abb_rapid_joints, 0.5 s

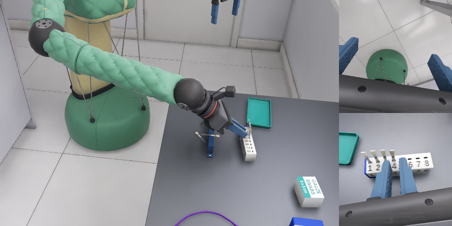R joints 80 36 -83 59 -71 39 -45, 1126 -250 60, 56 56 -61, 76 -63 13, 13. L joints 98 34 -87 101 97 -96 68, 769 67 213, 0 0 -100, 0 -100 0, 110. Torso joints 539. Camera 1541 -962 755, -56 55 -62, 68 73 3
T_ROB_R: MoveAbsJ [79.8,35.6,-82.7,59.0,-70.5,39.1,-44.8], vmax, fine, tool0;
T_ROB_R: g_MoveTo 12.9;
T_ROB_L: MoveAbsJ [97.6,34.0,-86.7,101.3,97.1,-95.9,68.0], vmax, fine, tool0;
T_ROB_L: g_MoveTo 110.0;
Set_torso [538.7];

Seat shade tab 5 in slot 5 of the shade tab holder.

T_ROB_R: MoveAbsJ [86.8,40.7,-92.8,70.7,-91.0,40.2,-61.3], vmax, fine, tool0;
T_ROB_L: MoveAbsJ [97.5,34.0,-86.8,101.3,97.1,-95.9,68.0], vmax, fine, tool0;
